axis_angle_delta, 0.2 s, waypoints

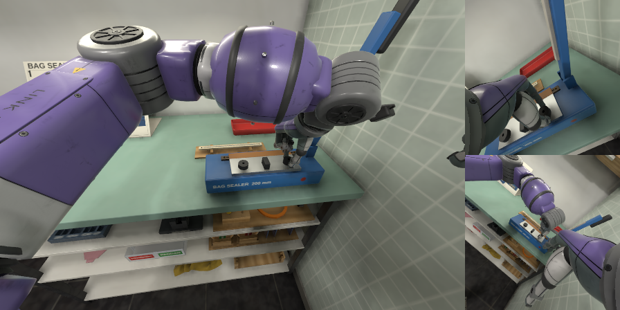R 338 -152 261, 0 -1 -100, 80 60 -1, 96, tips 15 -12 123, 21 106 124, 4 106 125, -13 107 122. L 563 13 86, 0 -1 -100, -86 -52 0, 10, tips 14 -29 124, 16 -64 125, 6 -44 66, -10 -41 58. Base. Head 22 37. Camera 214 32 338, 74 30 -61, 37 -93 0

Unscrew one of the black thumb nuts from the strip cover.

right position: 0.0 0.0 0.0; rotation: 0.99 0.08 0.14 0.1; thumb: 0.0 0.0 0.0
left position: -0.1 0.0 0.0; rotation: 0.02 0.01 1.00 23.0; gripper: 0.0; thumb: 0.1 -0.5 -0.1; index: 0.0 0.5 -0.1; middle: 0.0 0.0 -0.1; ring: 0.0 0.0 0.0
base: 0.0 0.0 0.0
